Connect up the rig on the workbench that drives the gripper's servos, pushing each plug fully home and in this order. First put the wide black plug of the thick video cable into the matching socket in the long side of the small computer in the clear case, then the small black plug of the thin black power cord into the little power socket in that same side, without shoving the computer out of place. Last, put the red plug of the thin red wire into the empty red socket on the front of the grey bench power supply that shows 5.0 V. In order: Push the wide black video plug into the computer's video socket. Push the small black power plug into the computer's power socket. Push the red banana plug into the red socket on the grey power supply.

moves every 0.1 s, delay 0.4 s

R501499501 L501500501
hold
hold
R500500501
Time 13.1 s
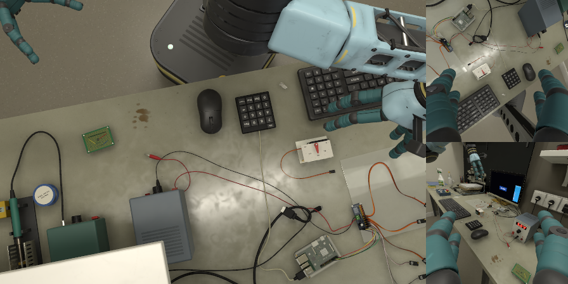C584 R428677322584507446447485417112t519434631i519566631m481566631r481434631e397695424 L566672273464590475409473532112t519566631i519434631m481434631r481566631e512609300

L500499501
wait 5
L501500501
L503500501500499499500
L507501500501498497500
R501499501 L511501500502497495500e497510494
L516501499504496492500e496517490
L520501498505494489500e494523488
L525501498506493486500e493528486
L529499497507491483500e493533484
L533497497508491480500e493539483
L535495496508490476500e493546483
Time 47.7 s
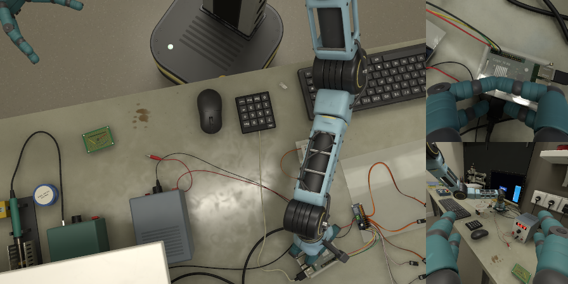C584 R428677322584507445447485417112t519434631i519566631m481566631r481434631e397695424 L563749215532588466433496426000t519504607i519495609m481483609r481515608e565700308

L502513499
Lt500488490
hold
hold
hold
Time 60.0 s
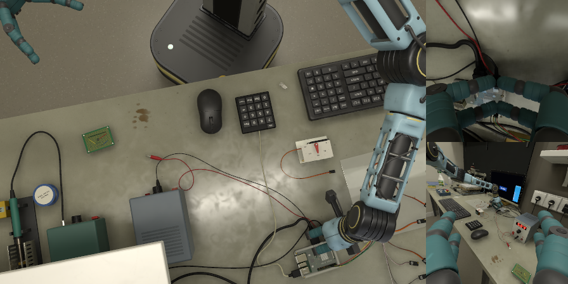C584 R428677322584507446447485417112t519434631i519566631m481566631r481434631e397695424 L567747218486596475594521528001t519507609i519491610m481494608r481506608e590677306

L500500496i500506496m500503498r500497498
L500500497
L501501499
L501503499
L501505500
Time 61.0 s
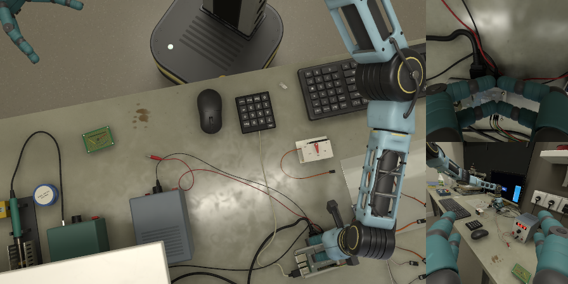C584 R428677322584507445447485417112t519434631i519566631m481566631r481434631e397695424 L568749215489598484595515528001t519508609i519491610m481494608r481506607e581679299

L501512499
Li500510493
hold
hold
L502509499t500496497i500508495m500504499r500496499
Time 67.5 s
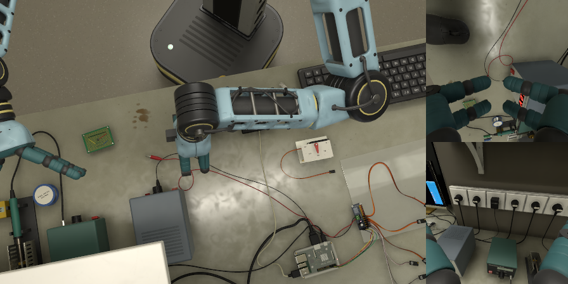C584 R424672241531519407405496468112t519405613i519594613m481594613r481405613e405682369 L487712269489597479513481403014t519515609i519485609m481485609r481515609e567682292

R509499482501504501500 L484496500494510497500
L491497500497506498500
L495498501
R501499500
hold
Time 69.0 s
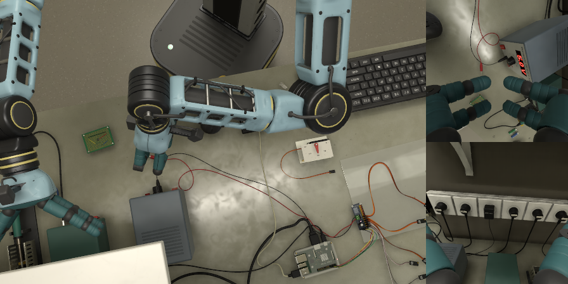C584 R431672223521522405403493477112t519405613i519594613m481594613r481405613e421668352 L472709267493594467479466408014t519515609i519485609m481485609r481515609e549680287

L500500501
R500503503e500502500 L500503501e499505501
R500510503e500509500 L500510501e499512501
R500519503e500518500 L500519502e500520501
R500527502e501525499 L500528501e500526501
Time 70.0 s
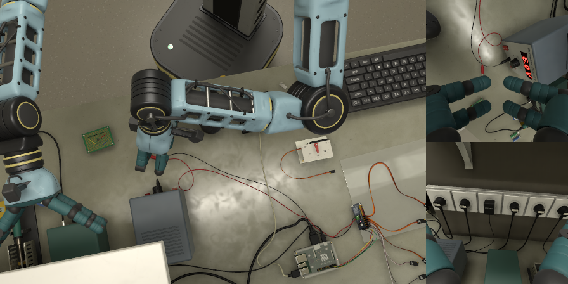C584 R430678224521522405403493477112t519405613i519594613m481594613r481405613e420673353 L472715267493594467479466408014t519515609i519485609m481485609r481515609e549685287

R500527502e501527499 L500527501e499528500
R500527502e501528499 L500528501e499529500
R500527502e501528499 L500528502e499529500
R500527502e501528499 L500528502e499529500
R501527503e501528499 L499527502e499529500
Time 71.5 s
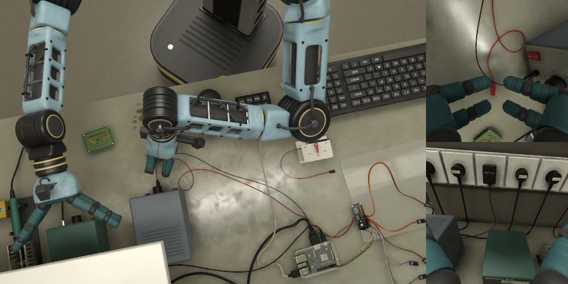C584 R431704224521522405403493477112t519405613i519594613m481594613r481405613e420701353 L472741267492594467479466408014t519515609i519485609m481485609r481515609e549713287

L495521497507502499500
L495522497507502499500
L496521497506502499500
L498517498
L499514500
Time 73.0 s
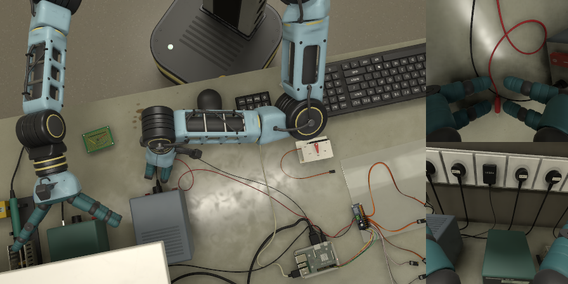C584 R431704224521522405403493477112t519405613i519594613m481594613r481405613e420701353 L470752266493597476476475406013t519515609i519486609m481485608r481515609e548716288

Lt500495500i500505500m500505500r500495500
Lt500495500i500505500m500505500r500495500
Lt500495500m500505500r500498500
Lt500495500i500504501m500499500r500501500
Lt500495500i500505500
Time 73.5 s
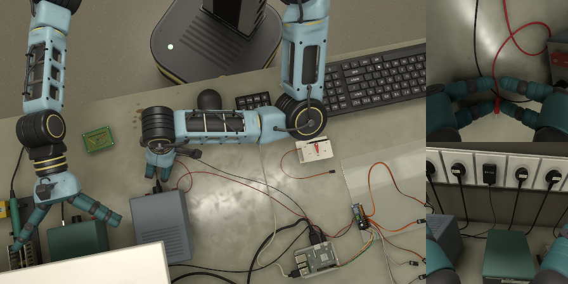C584 R431704224521522405403493477112t519405613i519594613m481594613r481405613e420701353 L470752266493597477476476406004t519510609i519490609m481489609r481511609e548716288

Lt500494499
Li500506499
hold
Li500507498
Lt500497498i500503498m500501500r500499500
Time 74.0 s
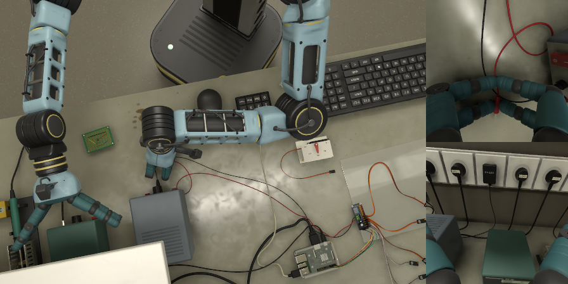C584 R431704224521522405403493477112t519405613i519594613m481594613r481405613e420701353 L470752266493597476476475406000t519505611i519493610m481490609r481511609e548716288

Lt500495496i500505496m500503498r500497498
Lt500494495i500506495m500504497r500496497
hold
Lt500495496
Lm500502499
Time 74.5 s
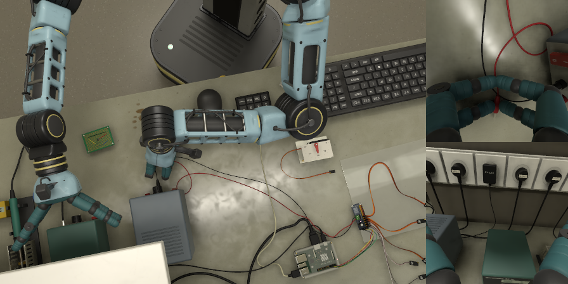C584 R431704224521522405403493477112t519405613i519594613m481594613r481405613e420701353 L470752266493597476476475406000t519504612i519493611m481490609r481510609e548716288

hold
hold
hold
L500499500499499500500t500494495i500509494m500504497r500495497
L500498501498499500500t500493494i500510493m500506496r500494496
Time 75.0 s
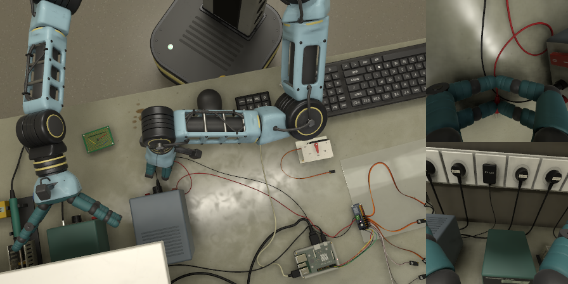C584 R431704224521522405403493477112t519405613i519594613m481594613r481405613e420701353 L470752266493597476476475406000t519504611i519493610m481492607r481508608e548716288

L500495501497497499500i500511492
L499492502496495499500t500492494r500493496
L498490504496491500500r500493495
L496490506496486501500
L495491508496480502500
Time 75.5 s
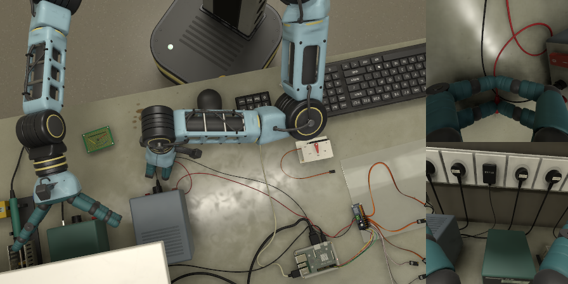C584 R431704224521522405403493477112t519405613i519594613m481594613r481405613e420701353 L470752266493597476476475406000t519503610i519493610m481492607r481508608e548716288

L494492508497475502500e482500500
L494493508498472502500e481494497
L493494507499470502500e481487493
L493494506500470502500e481483492
L493495504501469502500e482480491
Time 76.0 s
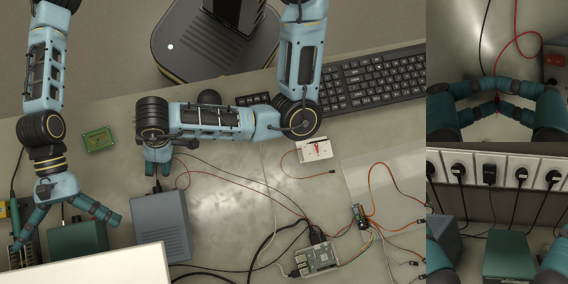C584 R431704224521522405403493477112t519405613i519594613m481594613r481405613e420701353 L469749267497595470492470405000t519503610i519493610m481492608r481508608e545716288

L493496502502469502500e483479492
L493497501502469503500e485479492
L493498499503470504500e487479493
L493499498504470505500e490479493
L494499497504470505500e492478493
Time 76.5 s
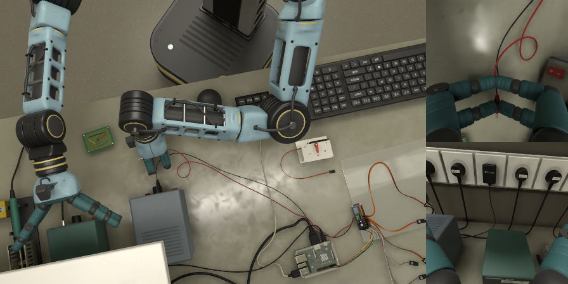C584 R431704224521522405403493477112t519405613i519594613m481594613r481405613e420701353 L467747269507595471530470409000t519503610i519493610m481492608r481508608e538712286

L494499496505470506500e494481494
L494499495504470507500e496489497
R501499502 L494499494504470508500e498495499
R504500501 L494499493504471509500
R508502500 L494499492504471511500
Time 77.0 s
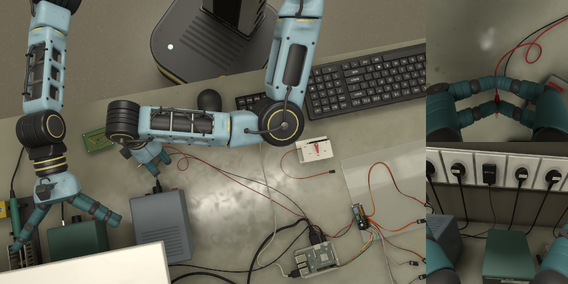C584 R431704224521522405403493477112t519405613i519594613m481594613r481405613e420701353 L464747268512597479565476428000t519503610i519493610m481492608r481508608e534704283

R514505499500499501500 L495500491504472511500
R519508498 L495500491503471511500
R521510498 L495500491502471510500
R519511498 L495500492501471508500
R513511499 L494501493500470507500
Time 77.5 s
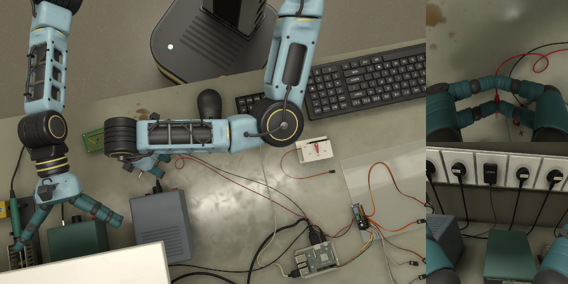C584 R432705224521522405403493477112t519405613i519594613m481594613r481405613e421701353 L462747265507599489590489458000t519503610i519493610m481492608r481508608e533701282

R509510500 L494501494499470505500
R504510501 L494501496499472504500
R502508502 L495502497498476502500
R501506502 L496501498499481502500
R501505503 L497501499499486501500
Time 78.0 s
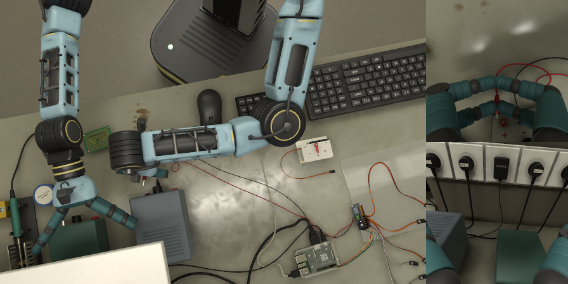C584 R438709222521523405403493476112t519405613i519594613m481594613r481405613e425701351 L460747262499600492600500495000t519503610i519493610m481492608r481508608e534704283

hold
R500504502r500500499
Rr500500499
hold
Rr500500499
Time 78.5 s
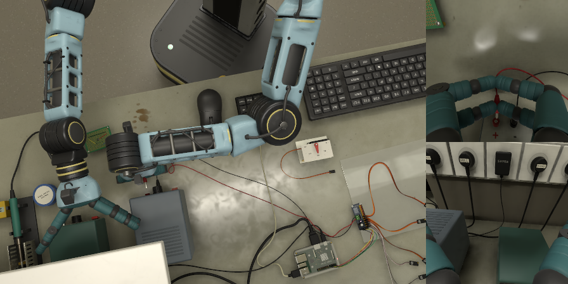C584 R439711222522522405403494476112t519405613i519594613m481594613r481406613e426702351 L458748260499600491597503523000t519503610i519493610m481492608r481508608e532705284

Rr500500499
Rr500498498 L500499500t500492493i500513490m500508494r500492494
R499504501r500497497 L500499499t500488489i500517485m500513489r500487489
R499506501r500497496 L501499498500501500500i500518484r500486488
R500507502r500497496 L501500496501502500500m500514488
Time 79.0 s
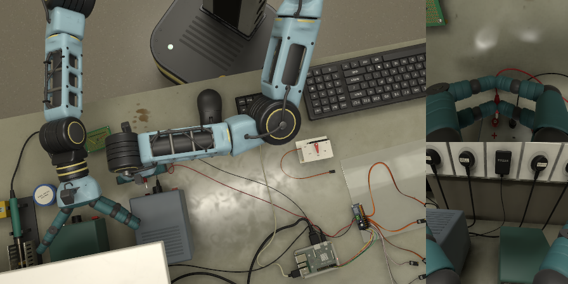C584 R439711222522522405403495476112t519405613i519594613m481594613r481407614e426702351 L458748260499600491597504525000t519503610i519493610m481492608r481508608e532705284

R500509502 L502500495502504500500
R499511501r500495495 L501500494502504500500
R498513500r500494494 L501500495
R498514500r500493493 L501500496501502500500
R499514500
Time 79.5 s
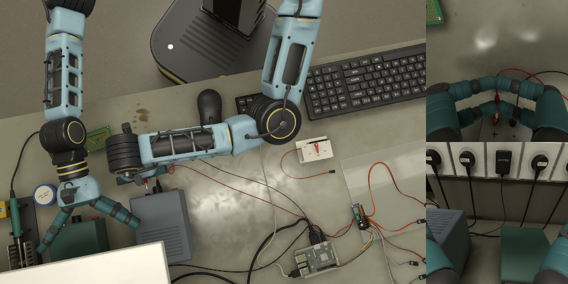C584 R439712223522522405403496476112t519405613i519594613m481594613r481409615e426702351 L458748260499600491597503524000t519503610i519493610m481493608r481508608e532705284

Rr500493493
Rr500493493
Rr500493493
hold
Rr500495494 L500500500
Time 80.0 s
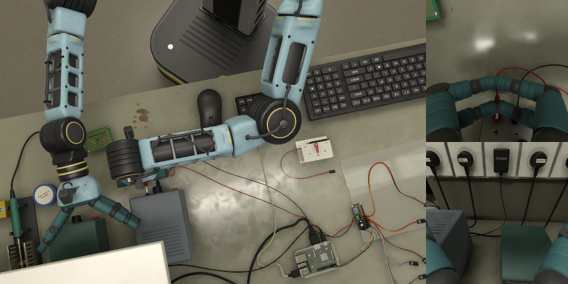C584 R439713222523522405403499477112t519405613i519594613m481594613r481407614e427702351 L458748258498600493598503521000t519503610i519493610m481493607r481508608e532704284

hold
hold
L500500498500499500500
L501500496499498499500
Rr500496495 L501500493
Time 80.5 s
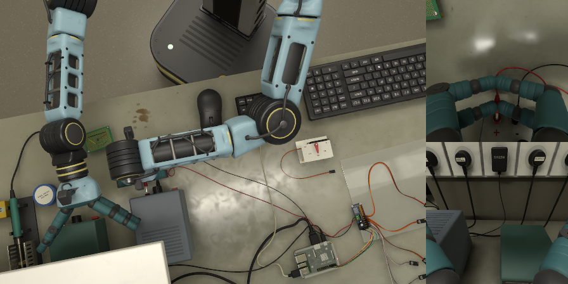C584 R439713222522522405403500477112t519405613i519594613m481594613r481405612e428702351 L458748258498600493598503521000t519503610i519493610m481493607r481508608e532704284

Rr500496494 L502500492
Rr500496494 L502500492500499500500
Rr500496494 L502500492
Rr500496494 L502501493r500486487
Rr500495493 L501501493
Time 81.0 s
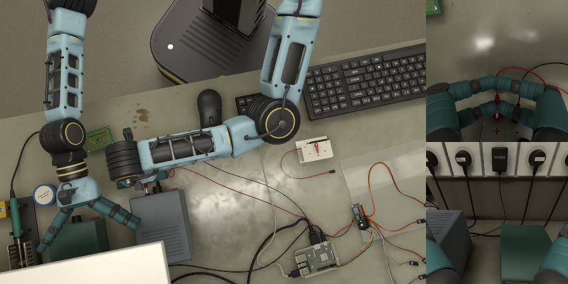C584 R439713222522522405403500477112t519405613i519594613m481594613r481405612e428702351 L458748257499600492598502522000t519503610i519493610m481493607r481508608e531704284

R501511501r500495492 L501501494
Rr500496493 L501501494
Rr500496492 L501501494
Rr500494490 L501502493
Rr500492488 L502502492
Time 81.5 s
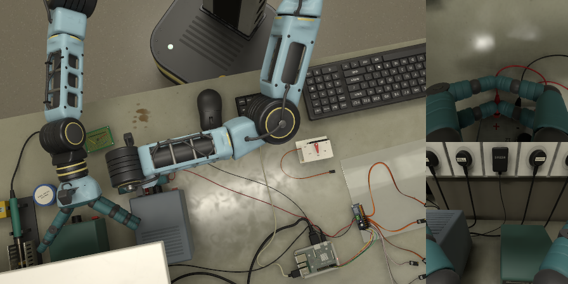C584 R439713222522522405403500477112t519405613i519594613m481594613r481406613e428702351 L459748254499600493597502523000t519503610i519493610m481493607r481508608e531704284

Rr500491487 L502502491m500513489
Rr500491486 L502502491
Rr500490485 L502502490
Rr500490484
Rr500490484
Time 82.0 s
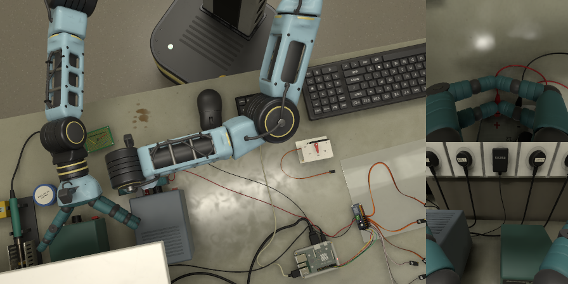C584 R439713223522522405403500477112t519405613i519594613m481594613r481406614e428702351 L459748254499600492597503523000t519503610i519493610m481493607r481509608e531703284

Rr500490484
R502511501r500490485
Rr500491485
Rr500491485
Rr500491485 L503502492
Rr500491485
Rr500491485
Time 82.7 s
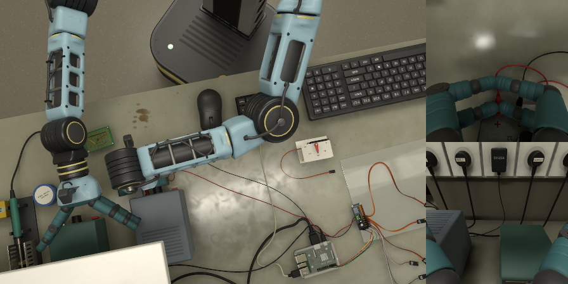C584 R438713222521522405402500478112t519405613i519594613m481594613r481405612e428702350 L459748253499600492597503523000t519503610i519493610m481494607r481509609e530703284

Rr500491485 L503502494
Rr500491485 L502501495
Rr500491485 L502501497
R502511501r500491486 L502501499
Rr500492486 L502501500
Rr500492486 L501501501
Rr500492486
Rr500492487
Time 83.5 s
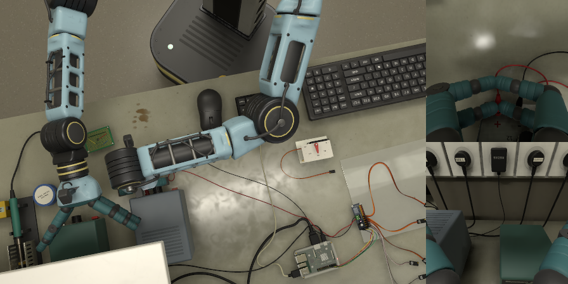C584 R438713222521522405402500478112t519405613i519594613m481594613r481404611e428702351 L459748253499600492597503523000t519503610i519493610m481494607r481509609e531703284

R503510503r500492487
Rr500493487
Rr500493487
Rr500493487
Rr500493487 L501500500
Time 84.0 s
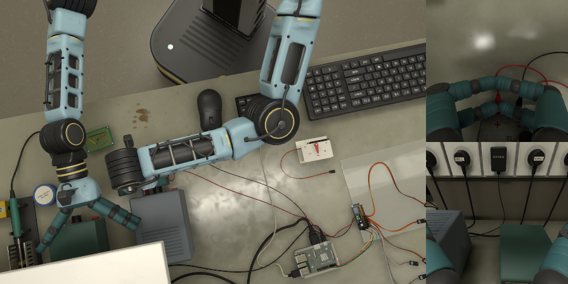C584 R438713222522522405402500478112t519405613i519594613m481594613r481403610e428702351 L459748253499600492597503523000t519503610i519493610m481494607r481509609e531704284

Rr500493487 Lt500493492i500512489m500508493r500489491
Rr500493487 L501499500t500503497i500502496m500499499r500498497
Rr500493487 Lt500510499i500494499m500493502r500505500
Rr500492487 Lt500511500i500492500m500491502r500506501
Rr500492487 L500498500r500507502
R503509503r500492487 L500498500t500504500m500496501r500504501
R503505503r500493487 L499496501t500501500r500501500
R504499503r500493487 L499495503
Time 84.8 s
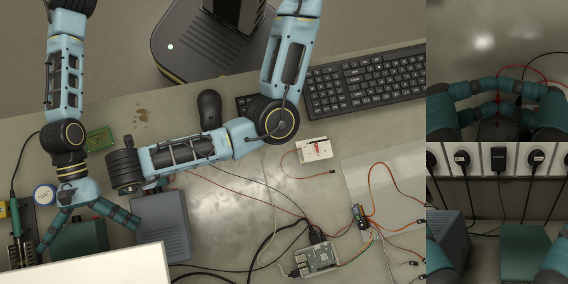C584 R438713222522522405402500478112t519405613i519594613m481594613r481403610e428702351 L459748254499600492597502523000t519507608i519493608m481492607r481509608e531704284

R504494503r500493487 L499494504
R504489504r500493487 L500493506
R501487505r500494489 L501490510499500500500
R497486506r500495490 L501486515497500499500
R492484508r500500499 L503480521494500499500
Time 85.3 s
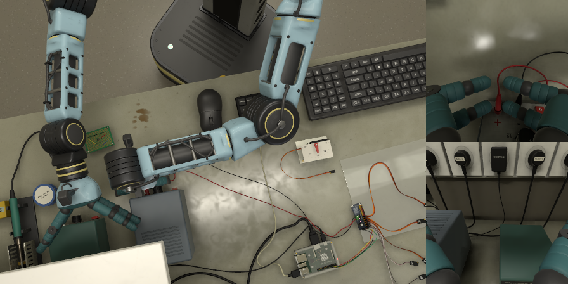C584 R438713222522523405403499478112t519405613i519594613m481594613r481403610e427702351 L459747254499600493597503523014t519515609i519485609m481485609r481515609e531703284

R488481511501500501500r500504504 L505476526490500498500e507492496
R483478518503500501500r500505505 L509473529487500498500e511484493
R478476524506500501500 L513471531483500497500e511478492
R474477531508500502500 L516470532481500496500e512470491
R472477534510500502500 L519470531479500495500e511465491
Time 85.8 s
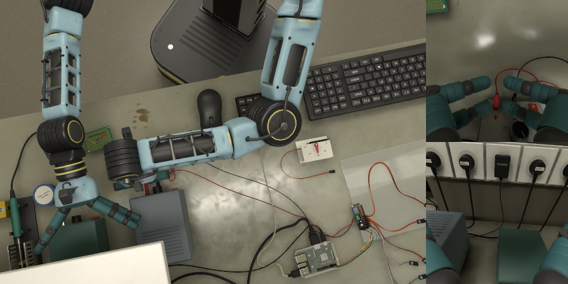C584 R438709222521523405403493477112t519405613i519594613m481594613r481400607e425702352 L459743257500599490597503523014t519515609i519485609m481485609r481515609e532703283

R472479536511501502500e466492517 L521472529478500495500e507462492
R473480535511501502500 L521474527479499495500e504461494
R478483530510501502500 L518478522483499496500e502468496
R483487523508500501500 L514484516487499497500e500476498
R490492514 L509490510e500486499
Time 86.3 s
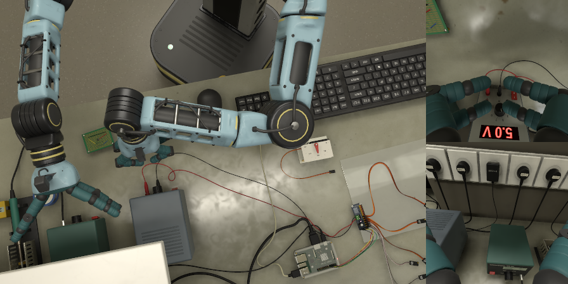C584 R430701231521530407403493476112t519405613i519594613m481594613r481406613e414703356 L463732268503595468598504522014t519515609i519485609m481485609r481515609e537694280

hold
hold
hold
hold
hold
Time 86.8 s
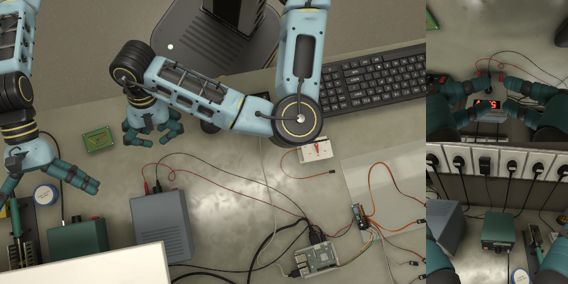C584 R422695241519541411403494477112t519405613i519594613m481594613r481407614e405699361 L470724276507585448598505521014t519515609i519485609m481485609r481515609e538683279

hold
R500500501
R500500500
hold
hold
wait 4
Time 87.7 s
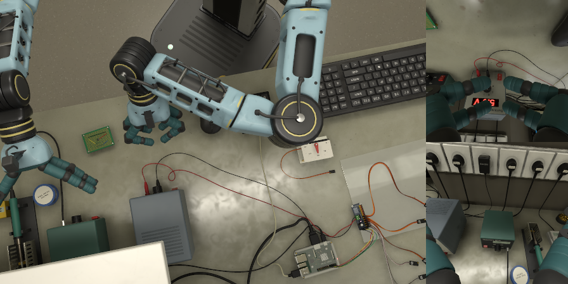C584 R421695241519542411403494476112t519405613i519594613m481594613r481407614e405699361 L470723276508585448598504521014t519515609i519485609m481485609r481515609e537682279

hold
hold
hold
hold
hold
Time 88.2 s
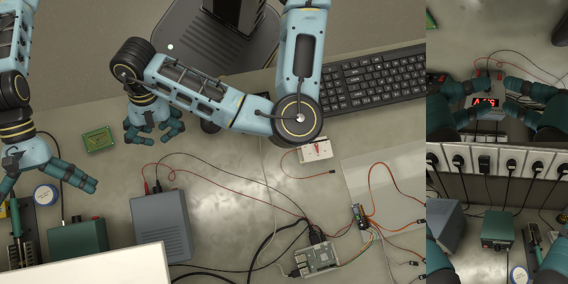C584 R421695241519542411403494476112t519405613i519594613m481594613r481407614e405699361 L470723276508585448598504521014t519515609i519485609m481485609r481515609e537682279

hold
hold
hold
hold
hold
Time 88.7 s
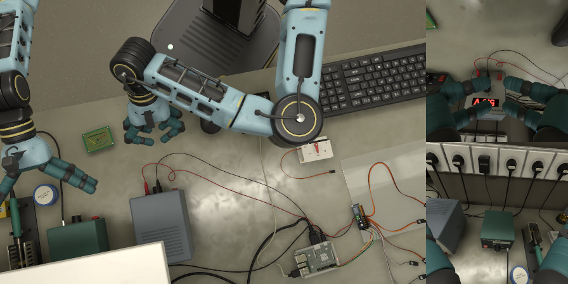C584 R421695241519542411403494476112t519405613i519594613m481594613r481407614e405699361 L470723276508585448598504521014t519515609i519485609m481485609r481515609e537682279

done
